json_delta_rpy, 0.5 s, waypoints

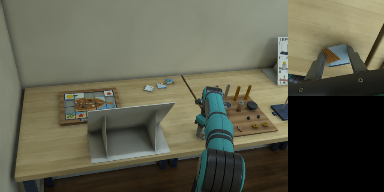R 464 -106 17, 0 0 -100, 60 -80 0, 50. Base. Camera -540 313 1010, 79 -9 -61, -6 -100 7

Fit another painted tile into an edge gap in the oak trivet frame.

{"arm": {"position": {"x": 21.0, "y": 24.5, "z": 38.9}, "rotation": {"roll": 0.3, "pitch": -0.3, "yaw": 3.6}, "grip": 0.36}, "base": {"forward": 0.0, "left": -0.1, "turn_left": 0.0}}
